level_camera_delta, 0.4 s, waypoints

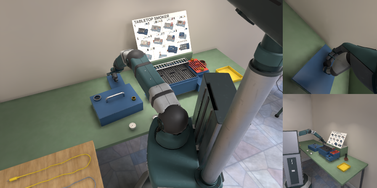R -227 903 1115, 0 100 0, -42 0 91, 26, tips 15 26 124, 24 67 125, 6 66 125. Base. Camera 960, -2 69 72, 100 3 0

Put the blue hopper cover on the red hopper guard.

R500500500500500500491t500504500i500493500m500495500 B500500500
